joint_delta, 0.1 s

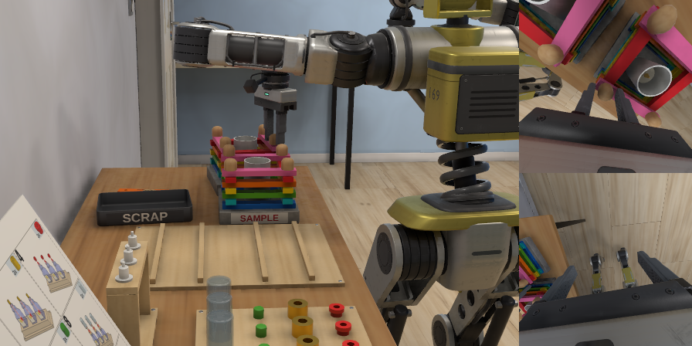R joints 103 20 -85 98 -76 97 -101, 402 -31 243, 0 0 -100, 0 -100 0, 110. L joints 113 77 -117 129 91 -83 163, 328 302 124, 0 0 -100, 92 39 0, 36. Torso joints 377. Base. Camera -1271 658 509, 94 -19 -28, -19 -98 1

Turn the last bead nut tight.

L500500500500500500500464
